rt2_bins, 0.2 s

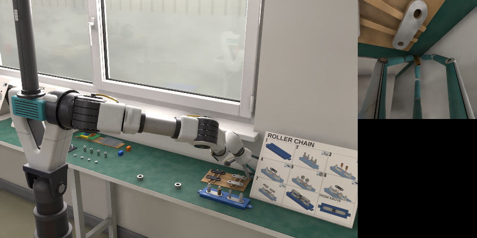R 741 -612 21, 57 -33 -75, 81 11 57, 27, tips 0 -19 199, 17 10 199, -17 10 199. Base. Camera -847 -948 893, 84 41 -35, 44 -90 1

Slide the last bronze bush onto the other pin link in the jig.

0 128 128 128 128 128 128 226 128 131 128 126 126 128 131 127 128 128 128 128
